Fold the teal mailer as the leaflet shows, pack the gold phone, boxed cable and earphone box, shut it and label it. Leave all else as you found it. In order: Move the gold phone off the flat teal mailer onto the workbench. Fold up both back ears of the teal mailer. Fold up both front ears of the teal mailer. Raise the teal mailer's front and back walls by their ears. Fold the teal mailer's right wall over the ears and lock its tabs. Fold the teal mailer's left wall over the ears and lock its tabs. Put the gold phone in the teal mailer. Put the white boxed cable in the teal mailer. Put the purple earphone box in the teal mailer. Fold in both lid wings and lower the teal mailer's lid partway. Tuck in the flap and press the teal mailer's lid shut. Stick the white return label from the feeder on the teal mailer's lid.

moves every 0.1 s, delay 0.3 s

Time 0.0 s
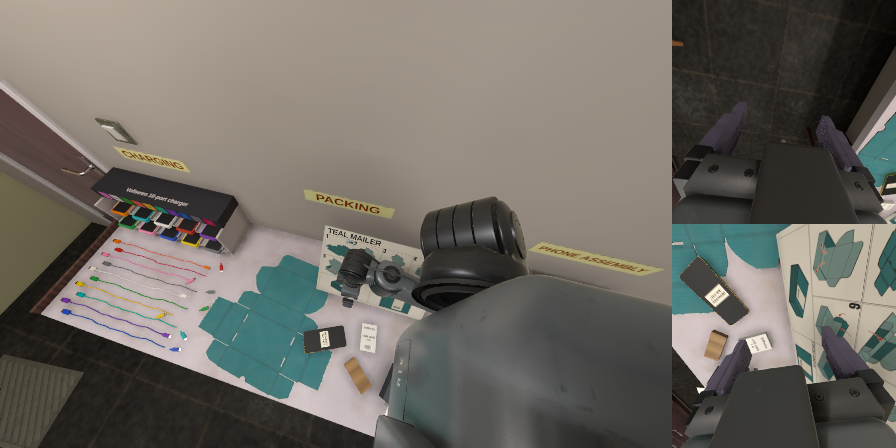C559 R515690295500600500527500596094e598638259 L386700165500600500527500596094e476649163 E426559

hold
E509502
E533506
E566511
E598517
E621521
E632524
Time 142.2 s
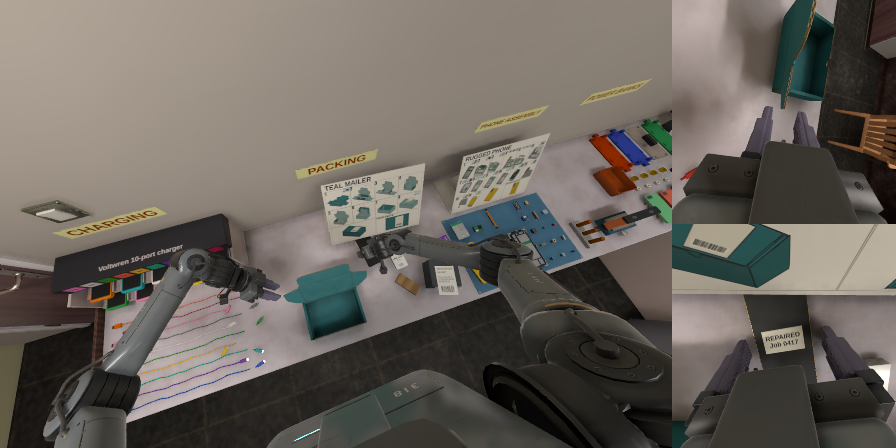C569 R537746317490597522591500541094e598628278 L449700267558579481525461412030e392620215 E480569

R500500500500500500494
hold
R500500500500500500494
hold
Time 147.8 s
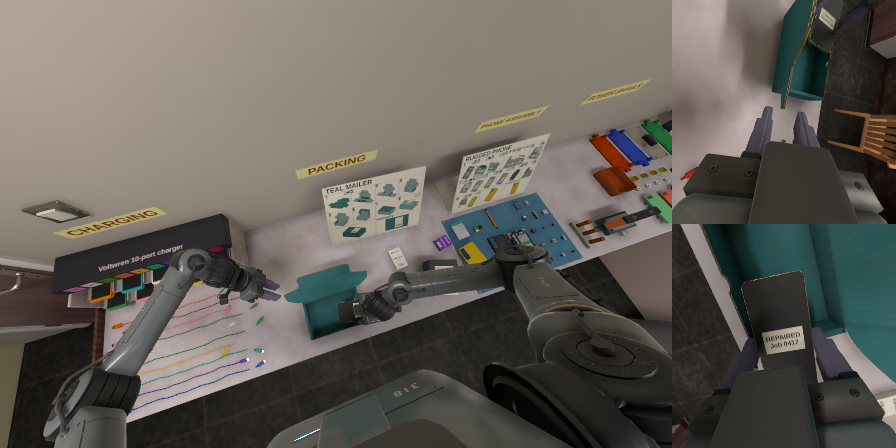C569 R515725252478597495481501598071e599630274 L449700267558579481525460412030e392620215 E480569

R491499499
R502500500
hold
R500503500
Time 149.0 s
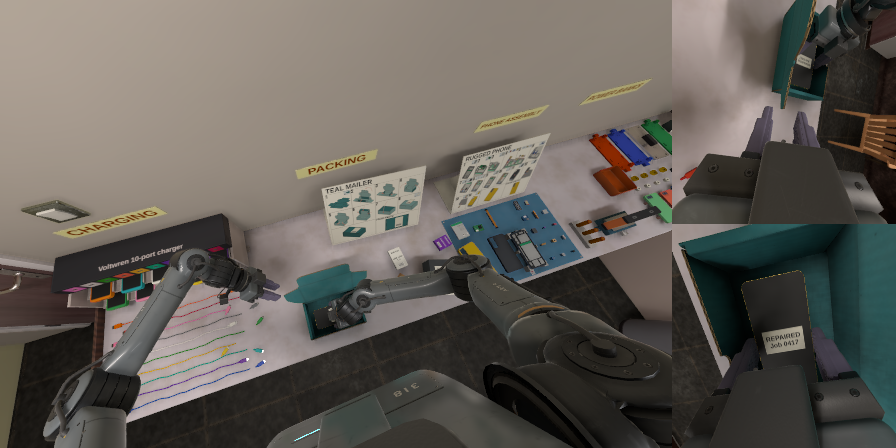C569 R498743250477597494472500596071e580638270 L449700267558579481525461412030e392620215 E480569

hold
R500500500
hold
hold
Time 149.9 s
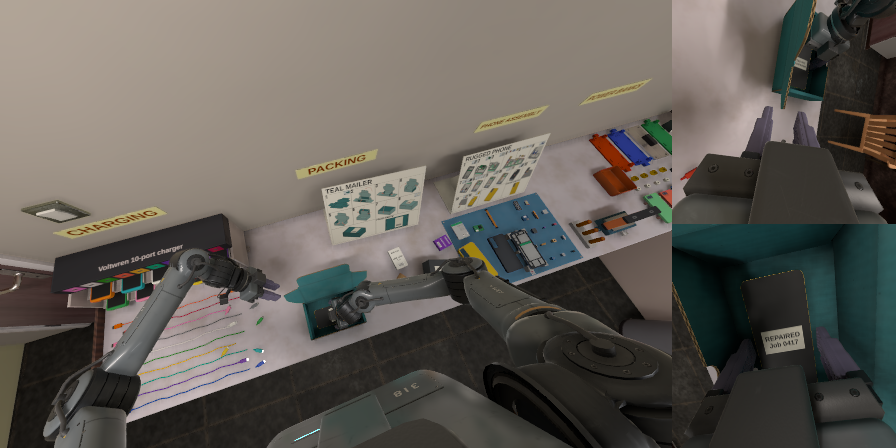C569 R498742249477597493472500596081e581638271 L449700267558579481525460412030e392620215 E480569

R508474500500503500500
R514488503500504499500
R527496506499508498500
R541499510499512498500
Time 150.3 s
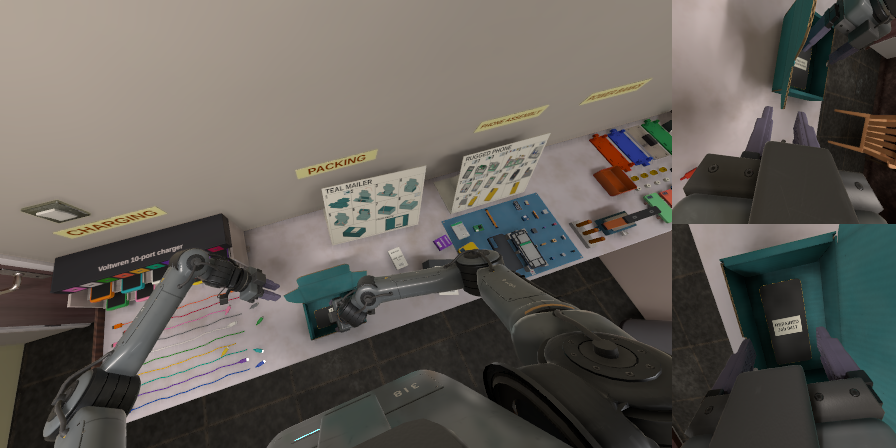C569 R500724249477597494475500597081e589634274 L449700267558579481525461412030e392620215 E480569

R550501513499514498500
R551502513499514498500
R550501513499514498500
R550501513499515497500e536475496
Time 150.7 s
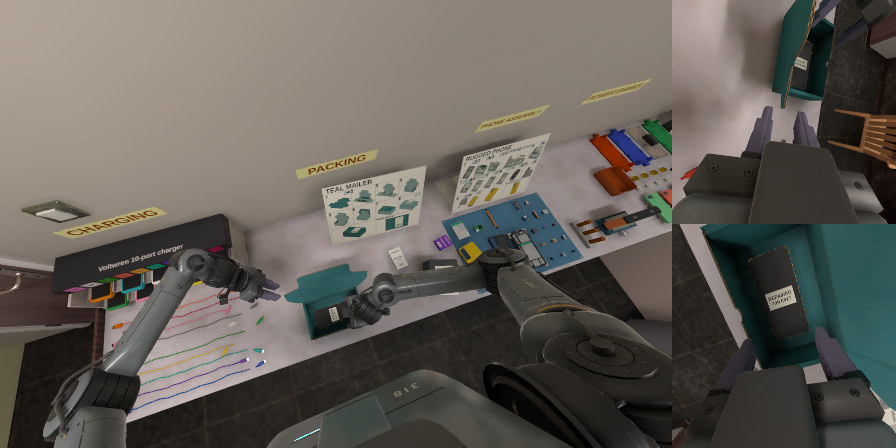C569 R516724253479598496491502600078e604629272 L449700267558579481525461412030e392620215 E480569

R549502515499516497500e531475497
R545502517499517498500e527477496
R537502521498517497500
R528503525498517497500
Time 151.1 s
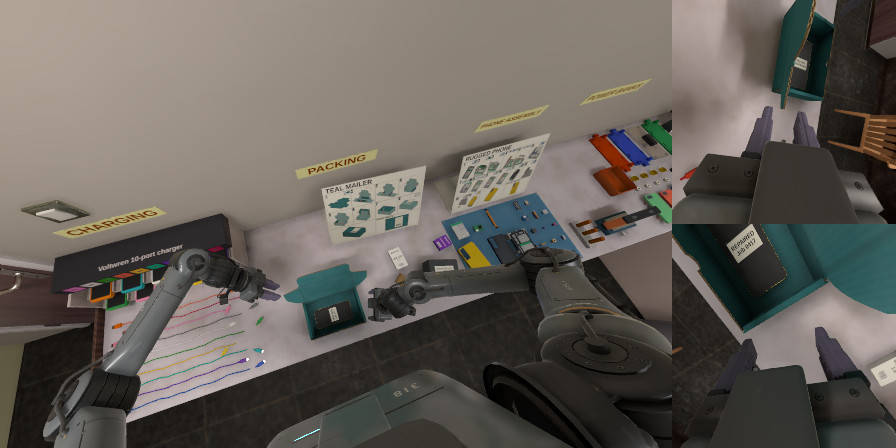C569 R538724259482598499514503599078e620618270 L449700267558579481525461412030e392620215 E480569

R520503528499517497500
R517503528499517497500
R515503529499518497500
R513503529498518497500
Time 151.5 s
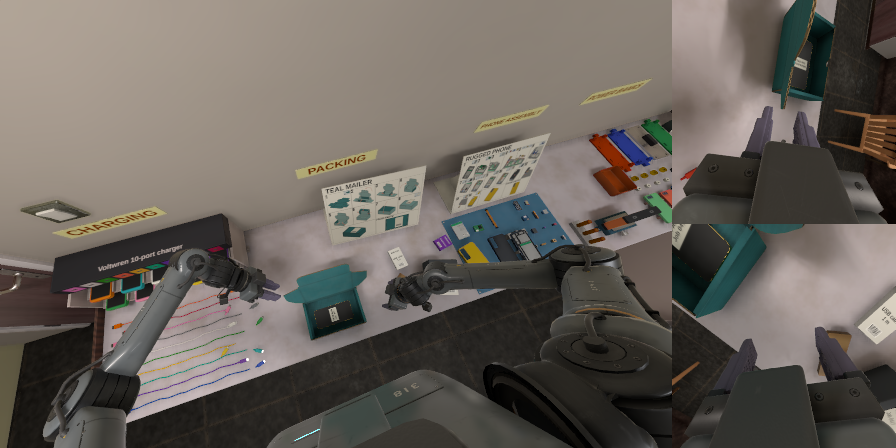C569 R552725269486599501540505592078e626612270 L449700267558579481525461412030e392620215 E480569

R512503530498517497500
R512502530499517497500
R512502529499518497500
R512503529499518497500
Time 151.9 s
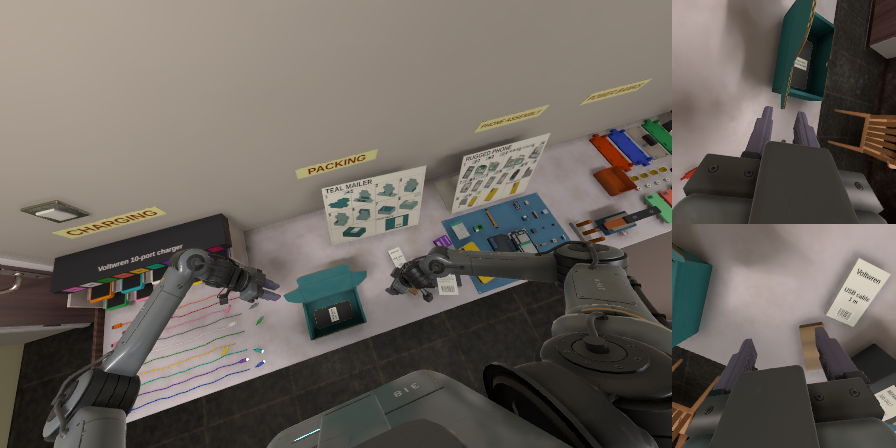C569 R558726282491600502563504577078e625611271 L449700267558579481525461412030e392620215 E480569

R512503530499517497500
R512503530498517497500
R512503529498518497500
R512502527499516497500e491501508
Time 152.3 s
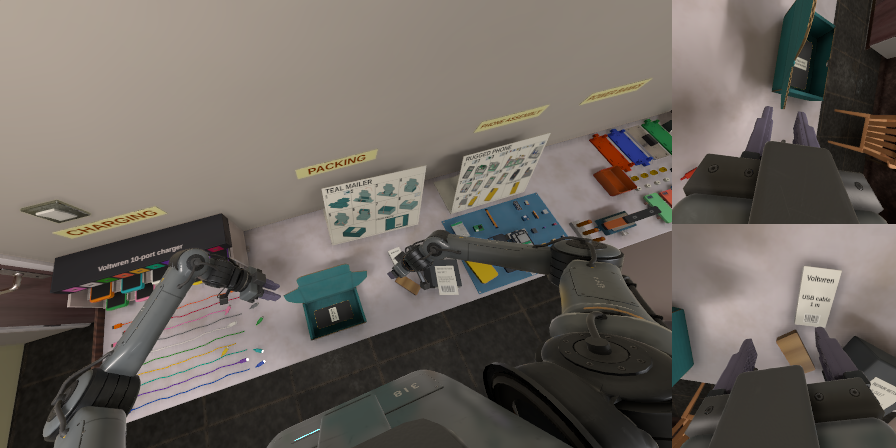C569 R564728295496600502582502557078e623612273 L449700267558579481525461412030e392620215 E480569

R507501516500510498500
hold
R501501499
hold
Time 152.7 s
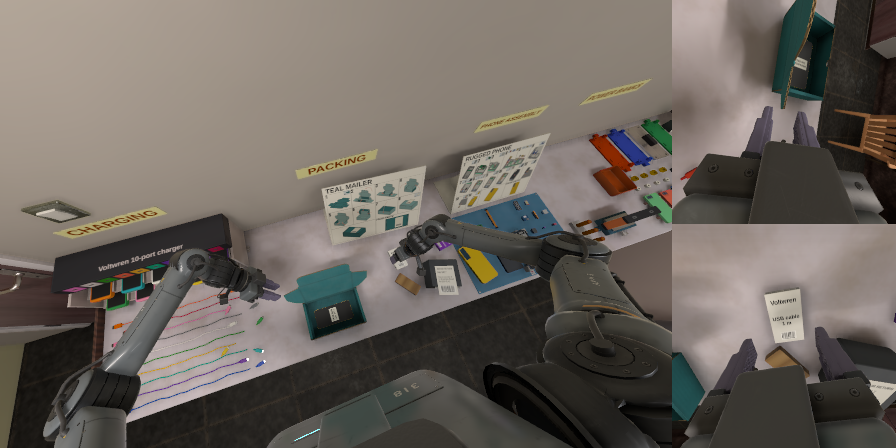C569 R568729306500600500593500537078e620613276 L449700267558579481525461412030e392620215 E480569

hold
hold
R501518499
R502534499
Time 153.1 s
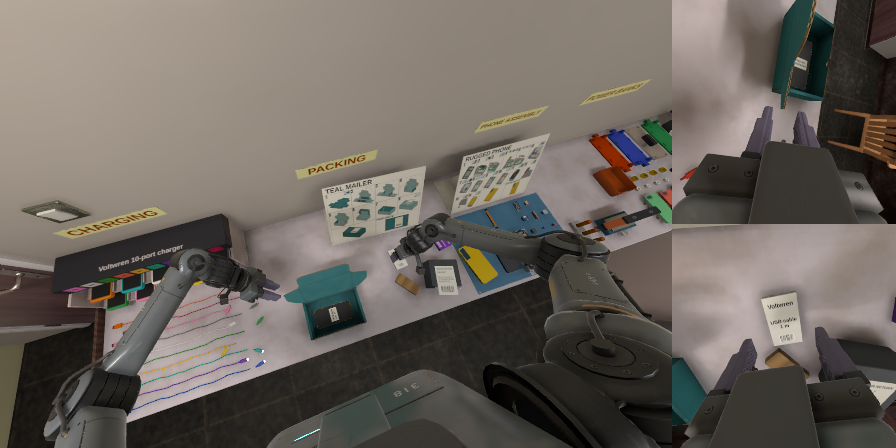C569 R569729306500600500593500537078e620613276 L449700267558579481525461412030e392620215 E480569

R500533498
R500523500
R500518501
R500516500
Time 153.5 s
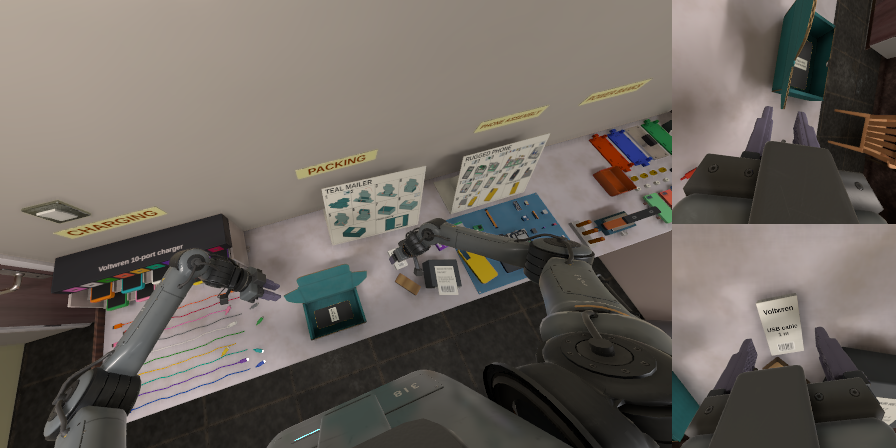C569 R569740306500600500593500537078e615618275 L449700267558579481525460412030e392620215 E480569

R499510500
hold
R501500500
R501500500500500500497
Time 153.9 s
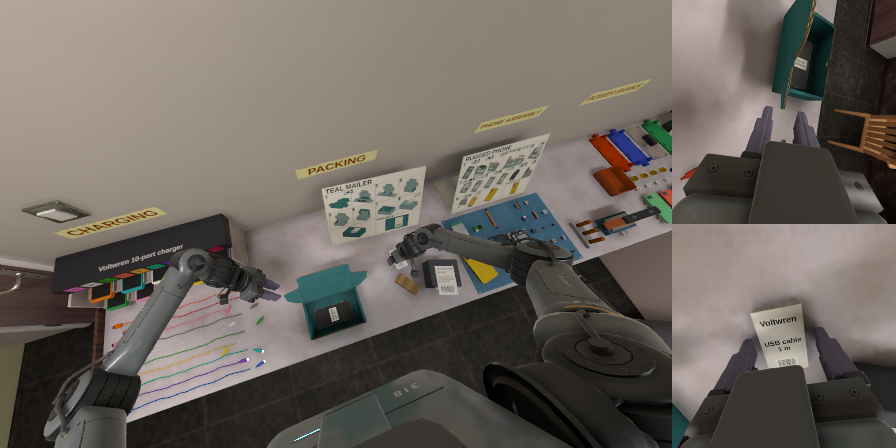C569 R569747306500600500593500537078e611622275 L449700267558579481525461412030e392620215 E480569

hold
hold
R500500500500500500497
hold
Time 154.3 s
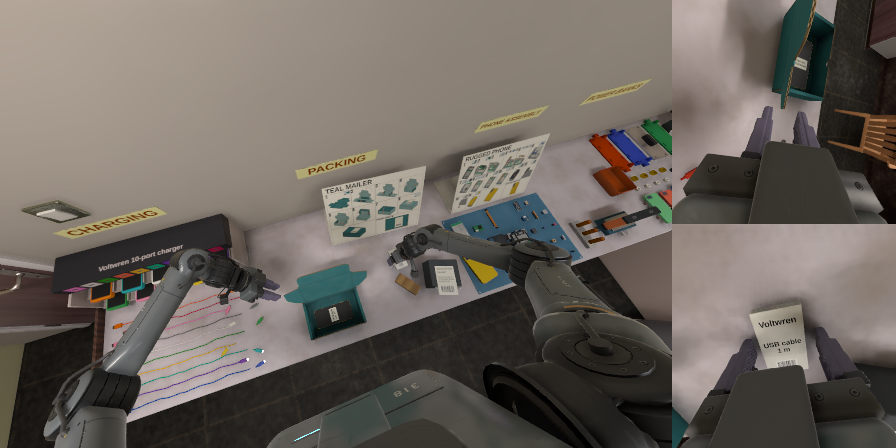C569 R569747306500600500593500537075e611622274 L449700267558579481525461412030e392620215 E480569

R500500500500500500497
hold
R500500500500500500497
hold
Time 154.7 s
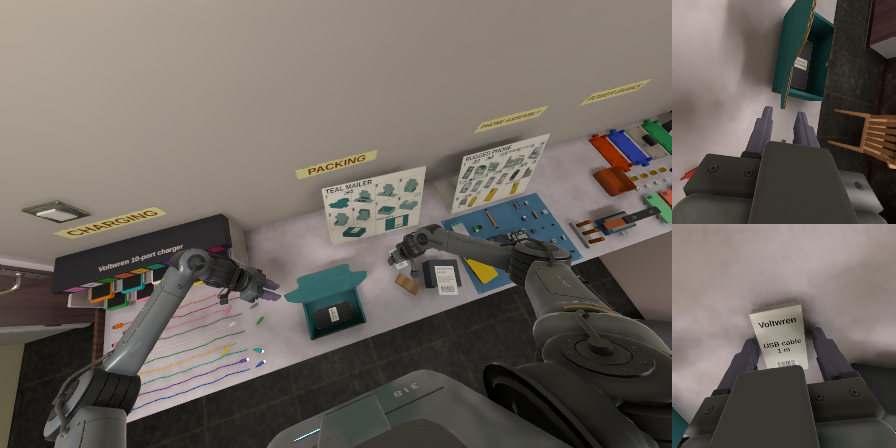C569 R569747306500600500593500537069e611622274 L449700267558579481525461412030e392620215 E480569

R500500500500500500497
hold
R500500500500500500497
hold
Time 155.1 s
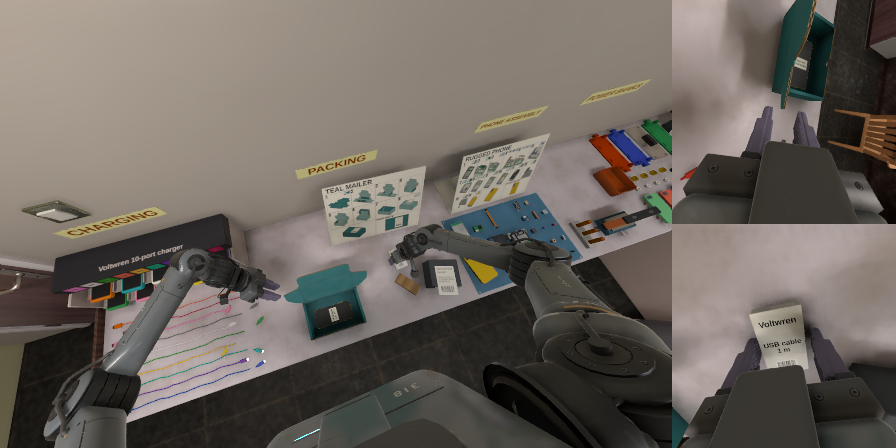C569 R569747306500600500593500537063e611622274 L449700267558579481525461412030e392620215 E480569

R500500500500500500497
hold
R500500500500500500497
hold
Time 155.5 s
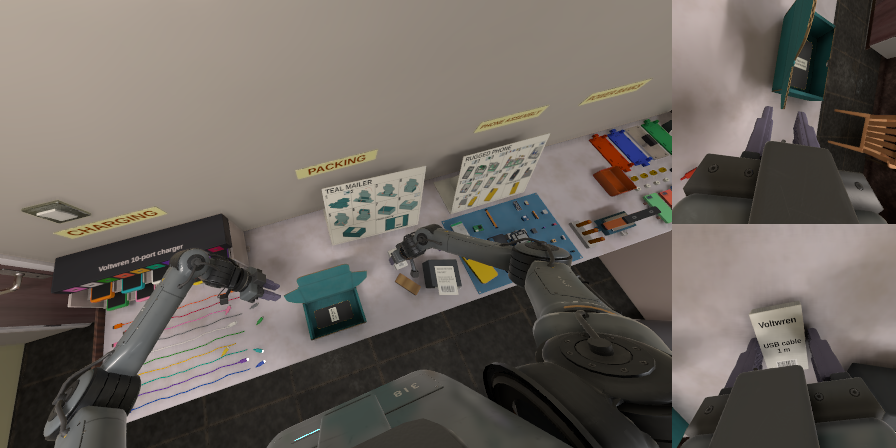C569 R569747306500600500593500537057e611622274 L449700267558579481525461412030e392620215 E480569

R500500500500500500497
hold
R500500500500500500497
hold
R500500500500500500497
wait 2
R499478499500499500500
R498459496500497500500
R498462490500492500500e521479504
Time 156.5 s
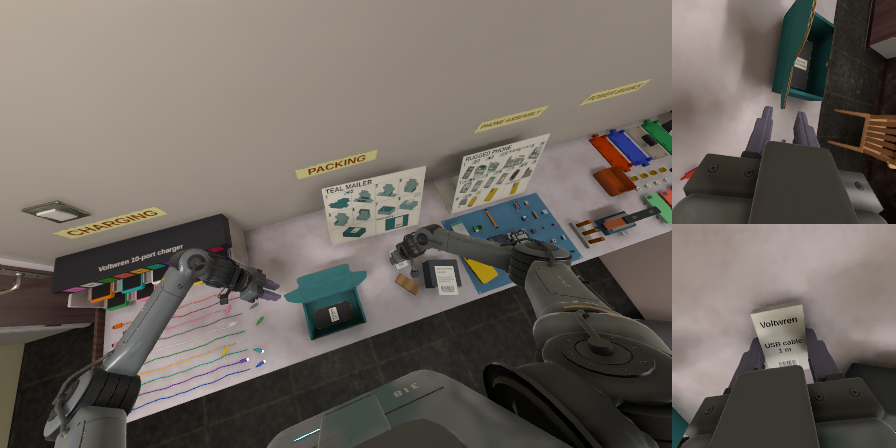C569 R569747306500600500593500537054e611622274 L449700267558579481525461412030e392620215 E480569

R493476481499487500500
R490486477500484500500
R490492475500482500500
R490496474500481500500
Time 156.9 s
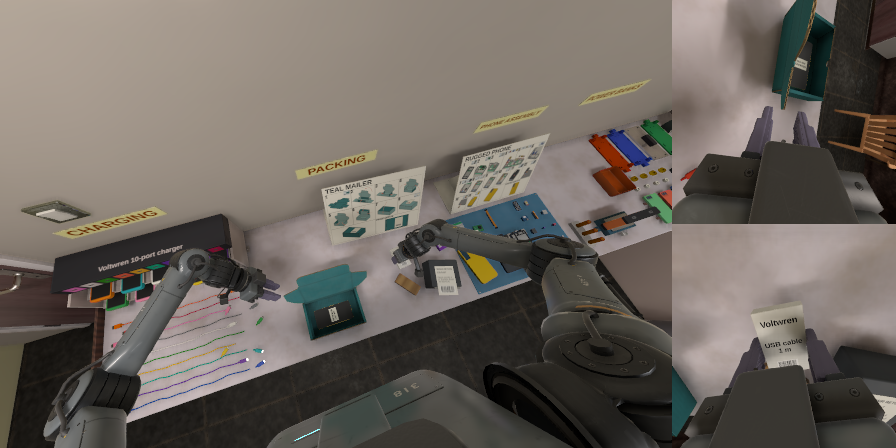C569 R568733302500600500589500545054e620614275 L449700267558579481525460412030e392620215 E480569

R489497475500481500500
R489496475499482500500
R490496475499482500500
R490496475500481500500
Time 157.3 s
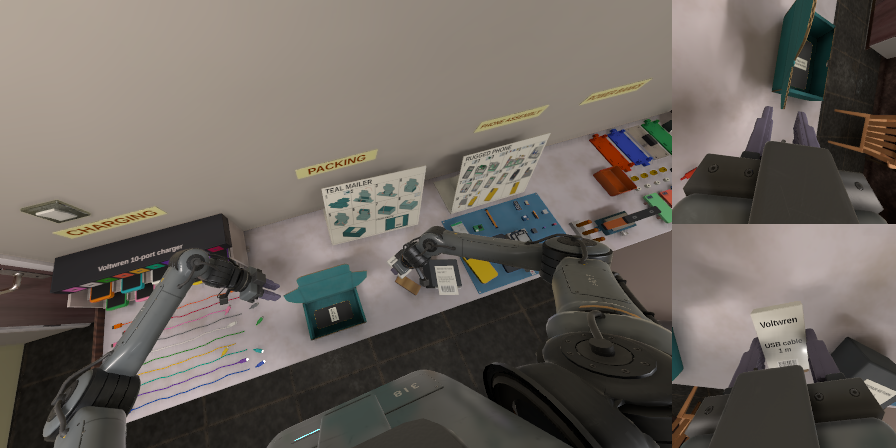C569 R563729291500600501573500568054e622613274 L449700267558579481525460412030e392620215 E480569

R490496475500481500500
R490496475500482500500
R489497475500482500500
R488497474500482500500
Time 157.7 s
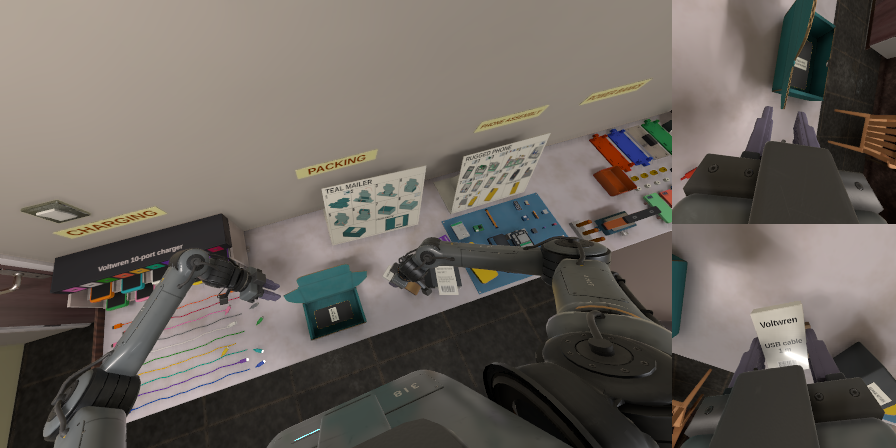C569 R559727280500600500551500586054e621614274 L449700267558579481525460412030e392620215 E480569

R487496474500482500500e493504502
R483496475500482500500
R476497476500482500500
R465499476500484500500
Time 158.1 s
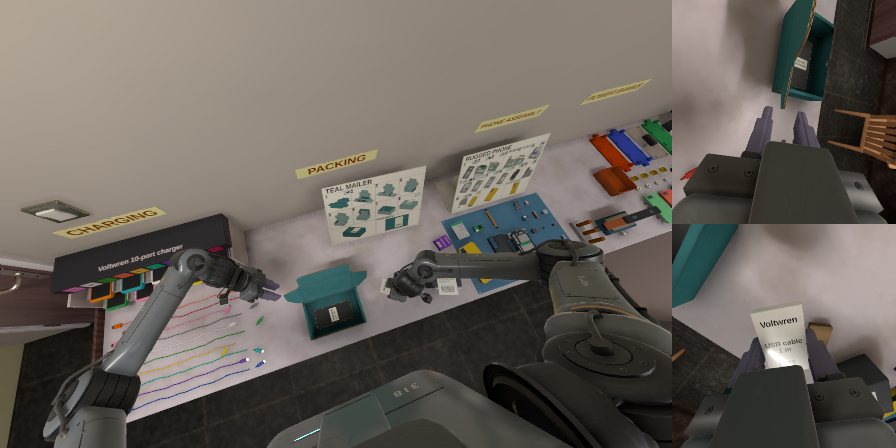C569 R554726269500600500525500597054e620615273 L449700267558579481525460412030e392620215 E480569

R455500478500486500500
R450500483500489500500
R448501486500492500500e452527501
R448501487499493500500e449524499
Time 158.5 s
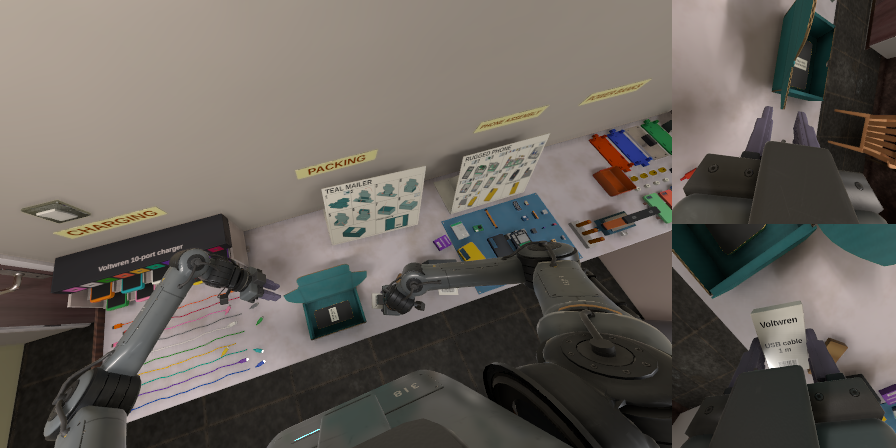C569 R541725258500600500499500600054e608625274 L449700267558579481525460412030e392620215 E480569

R448501487500493500500e448521495
R448501487500493500500
R448501487500493500500
R448501487500493500500
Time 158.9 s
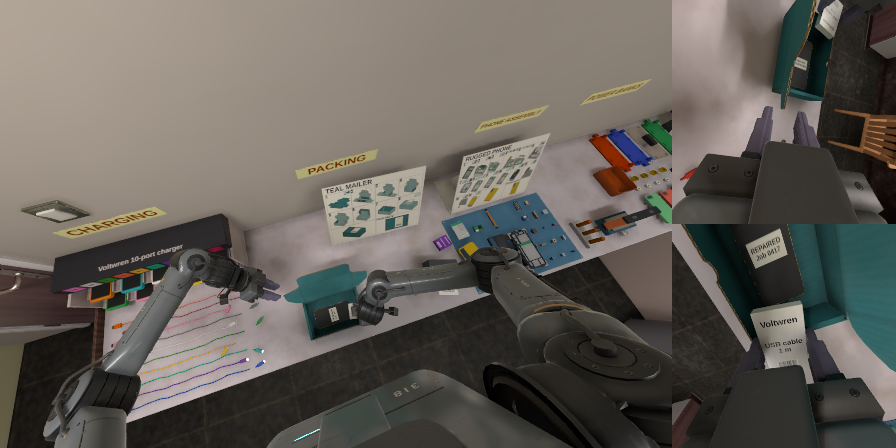C569 R518725252500600500486500599054e586635273 L449700267558579481525460412030e392620215 E480569

R452501488500493500500
R470500493
hold
R502500500
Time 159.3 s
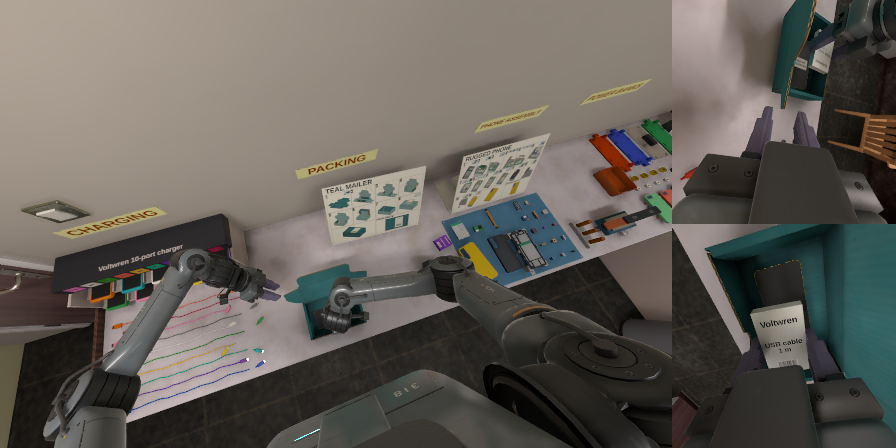C569 R495726246500600500475500597054e564640269 L449700267558579481525460412030e392620215 E480569

hold
hold
R500500500
R500509501
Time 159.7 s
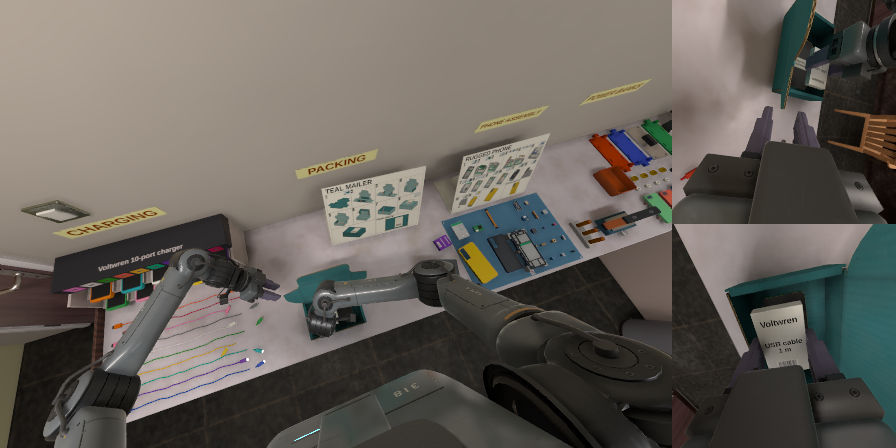C569 R490726245500600500473500596054e561640268 L449700267558579481525461412030e392620215 E480569

R499526501
R499534502
R500531503
R500524503
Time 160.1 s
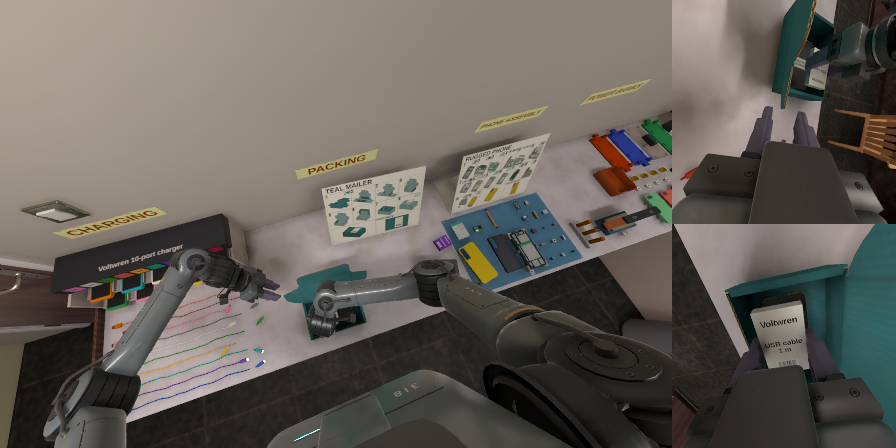C569 R490729245500600500473500596054e560640268 L449700267558579481525461412030e392620215 E480569

R500516501
R500508500500499500510
R500503500e496498502
hold
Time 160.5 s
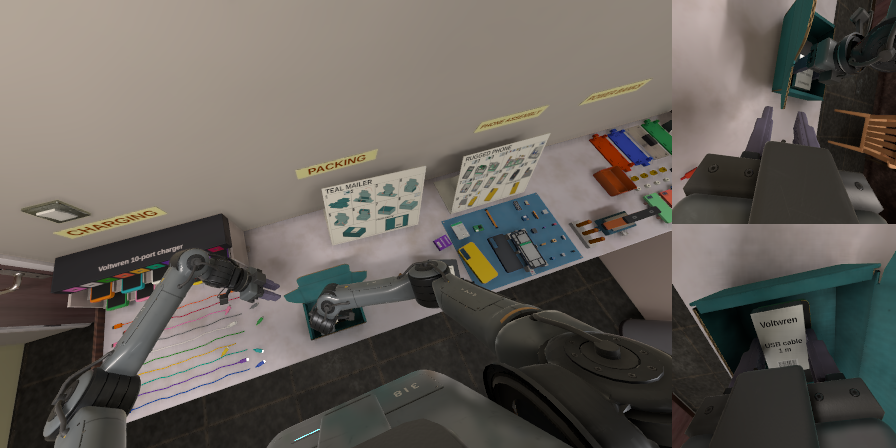C569 R489742246500600500473500596054e558640267 L449700267558579481525461412030e392620215 E480569

hold
hold
hold
hold
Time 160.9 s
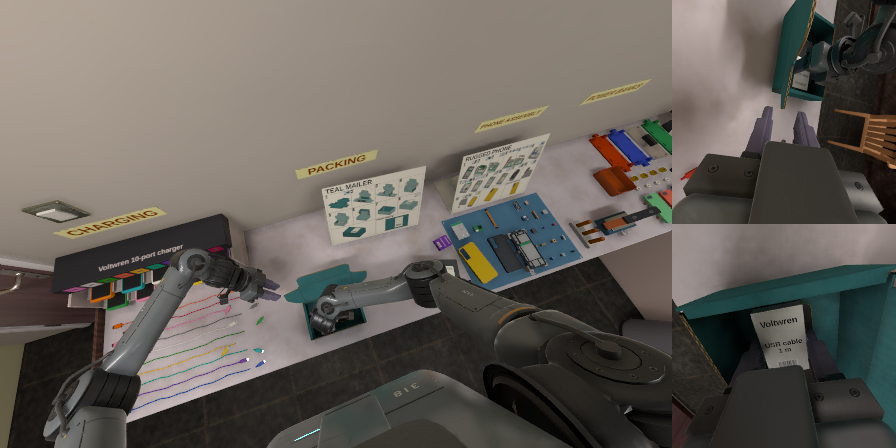C569 R489743246500600500472500596058e557640268 L449700267558579481525461412030e392620215 E480569

hold
R500477498
R501456497500500500512
R503457499
R506469500
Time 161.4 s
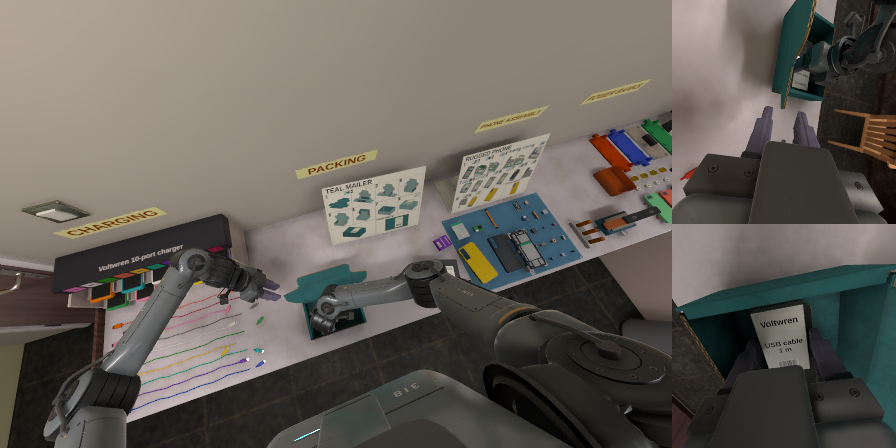C569 R489739246500600500472500596064e558640268 L449700267558579481525460412030e392620215 E480569

R513481502
R521491505
R535498509500499500500e531494512
R546500513500498500500e543489516
